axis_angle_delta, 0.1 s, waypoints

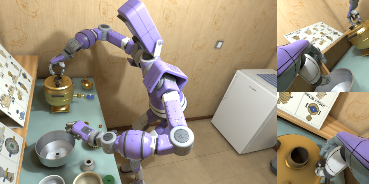R 574 -259 246, 0 0 -100, 97 -23 0, 34, tips 15 23 124, 23 71 125, 6 71 125, -10 40 66. L 509 233 201, 46 -45 -77, -54 54 -64, 34, tips 15 -23 124, 24 -71 125, 6 -71 125, -10 -40 66. Base. Camera 527 893 909, -35 -75 -56, -93 32 16

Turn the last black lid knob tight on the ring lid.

right position: 0.0 0.0 0.0; rotation: 0.04 -0.04 -1.00 0.9; gripper: 3.1; thumb: -0.1 0.3 0.0; index: 0.1 -0.1 0.0; middle: 0.0 0.1 0.0; ring: 0.0 0.0 -0.1
left position: 0.0 0.0 0.0; rotation: 0.09 0.56 -0.82 0.4; gripper: 3.4; thumb: 0.0 0.0 0.0; index: 0.0 0.0 0.0; middle: 0.0 -0.1 0.0; ring: 0.0 0.0 0.0
base: 0.0 0.0 0.0
